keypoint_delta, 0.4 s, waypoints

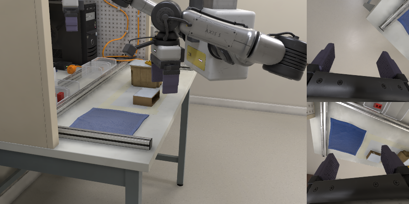R -297 170 1255, 0 100 0, -26 0 96, 94. L 36 256 853, 0 100 0, -26 0 96, 94. Base. Camera 521, 1 34 94, 100 -3 0

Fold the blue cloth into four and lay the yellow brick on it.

R514554511502500543497500457 L435523559497500456502500543 B500500500
